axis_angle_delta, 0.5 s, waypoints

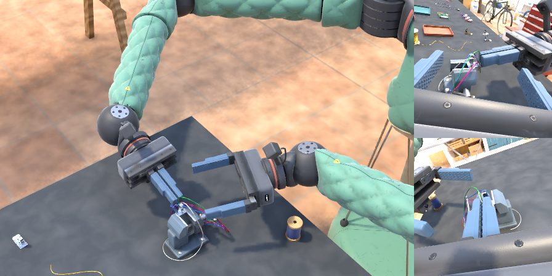R 826 -230 889, 14 97 -19, 98 -16 -8, 2. L 783 -191 904, 83 -54 -11, -54 -84 0, 110. Camera 1305 328 1724, -52 -51 -68, -70 71 0

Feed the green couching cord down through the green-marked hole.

right position: 0.0 -0.3 0.0; gripper: 1.4
left position: 0.0 0.0 0.0
